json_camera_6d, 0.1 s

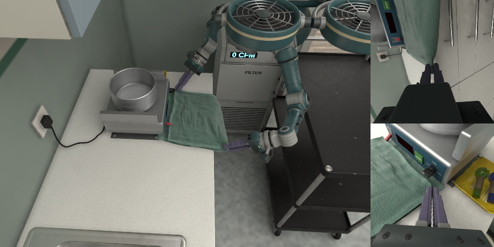R -30 -165 1216, -59 77 22, -63 -62 48, 3. L 163 96 1033, -84 22 49, 52 59 62, 6. Camera 1796, 0 -62 -79
{"right": {"position": [-0.030, -0.165, 1.216], "rotation": [-0.507, -0.142, -0.850, -0.627, -0.616, 0.476], "gripper": 0.003}, "left": {"position": [0.163, 0.096, 1.033], "rotation": [0.151, -0.777, 0.611, 0.517, 0.589, 0.621], "gripper": 0.006}}

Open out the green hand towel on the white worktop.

{"right": {"position": [-0.029, -0.165, 1.216], "rotation": [-0.510, -0.141, -0.849, -0.625, -0.618, 0.478], "gripper": 0.006}, "left": {"position": [0.163, 0.096, 1.033], "rotation": [0.151, -0.777, 0.611, 0.519, 0.589, 0.620], "gripper": 0.005}}
